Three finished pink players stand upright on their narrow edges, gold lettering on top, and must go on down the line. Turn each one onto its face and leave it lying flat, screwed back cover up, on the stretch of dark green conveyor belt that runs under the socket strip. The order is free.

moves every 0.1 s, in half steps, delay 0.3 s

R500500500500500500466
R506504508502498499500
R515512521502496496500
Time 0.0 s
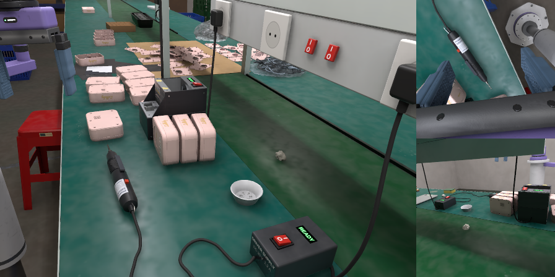C528 R432548371507600494401507493094e378445373

R530520538503494495500
R541528554504494492500
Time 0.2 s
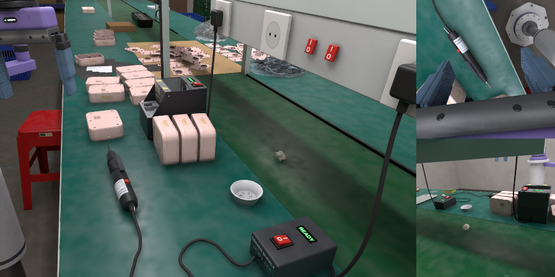C528 R432548371508600494401507493094e378445373

R551534567505492488500
R558540574507488486500
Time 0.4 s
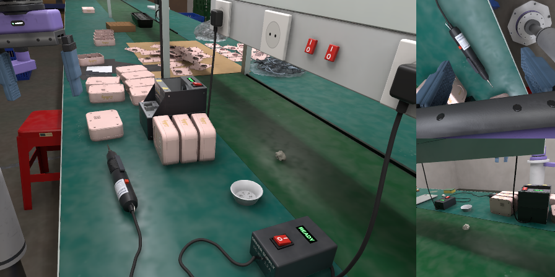C528 R434550375509599495401509491085e380446374

R562542579507488486500
R562542579507488486500
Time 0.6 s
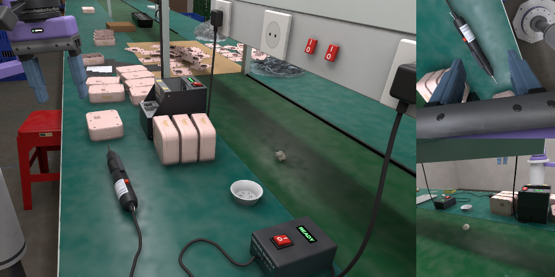C528 R440553381513599497401513488060e386446376

R562540579508488485500
R560540580508488485500
